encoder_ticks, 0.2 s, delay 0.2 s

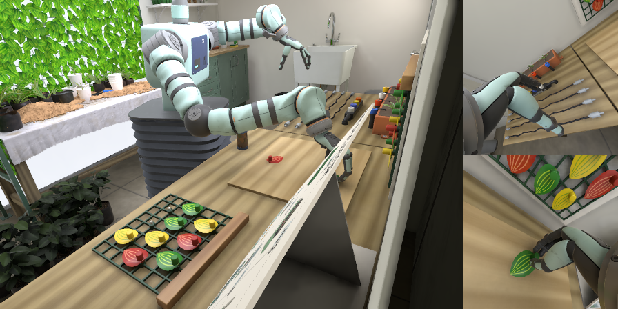R joints 38 44 -10 76 47 -95 79, 593 -460 30, 0 0 -100, 74 -67 0, 12, tips 13 27 104, 20 52 105, 6 52 105. L joints 93 36 -64 111 101 -123 131, 468 -3 224, 0 0 -100, -100 0 0, 81, tips 13 10 103, 18 -89 104, 3 -90 105. Torso joints 260. Camera 500 -1109 412, -24 86 -45, 97 23 -7
2482,2550,1936,2913,2578,968,2942,12,13,27,104,20,52,105,6,52,105,3108,2457,1324,3308,3192,654,3540,81,13,10,103,18,-89,104,3,-90,105,260

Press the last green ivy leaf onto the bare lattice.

2481,2549,1934,2907,2574,977,2939,0,13,32,104,20,48,105,5,48,105,3108,2457,1324,3307,3192,654,3540,81,13,10,103,18,-89,104,3,-90,105,260
